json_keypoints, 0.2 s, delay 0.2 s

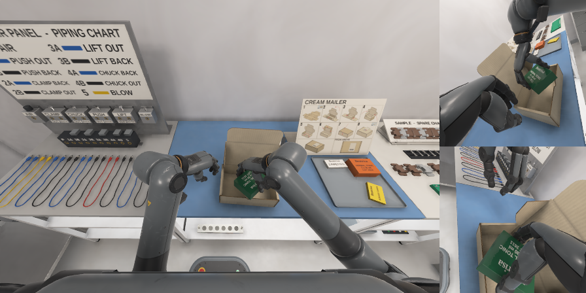R 411 -118 991, -13 -5 -99, 74 66 -13, 86, tips 15 -9 123, 28 95 126, 6 92 125, -17 93 121. L 402 39 1053, 14 -16 -98, -64 74 -21, 21, tips 17 -28 124, 25 -65 125, 6 -66 125, -14 -66 121. Base. Head 0 49. Camera 129 0 1516, 66 0 -75, 0 -100 0
{"right": {"points": [425.6, -111.7, 1110.1, 371.1, -152.7, 998.0, 450.0, -83.0, 984.4], "thumb": [15.4, -9.2, 122.8], "index": [27.9, 94.5, 125.5], "middle": [5.6, 92.4, 125.0], "ring": [-16.7, 92.6, 121.3]}, "left": {"points": [385.5, 58.3, 1169.9, 388.8, 54.5, 1048.3, 415.2, 24.2, 1056.8], "thumb": [16.9, -27.9, 124.0], "index": [25.2, -65.5, 124.5], "middle": [5.6, -65.5, 124.7], "ring": [-14.3, -66.0, 121.1]}, "base": [0.0, 0.0, 0.000], "head": [-0.001, 0.849]}

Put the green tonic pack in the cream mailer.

{"right": {"points": [432.2, -111.6, 1111.1, 377.7, -133.5, 997.0, 460.6, -98.1, 986.7], "thumb": [15.4, -0.4, 124.7], "index": [27.9, 91.5, 126.6], "middle": [5.6, 85.1, 124.0], "ring": [-16.7, 89.0, 120.9]}, "left": {"points": [385.0, 58.0, 1170.1, 388.5, 54.1, 1048.5, 414.7, 24.0, 1057.1], "thumb": [16.8, -28.0, 124.0], "index": [25.4, -65.7, 124.6], "middle": [5.6, -65.7, 124.8], "ring": [-14.4, -65.9, 121.2]}, "head": [-0.003, 0.849]}
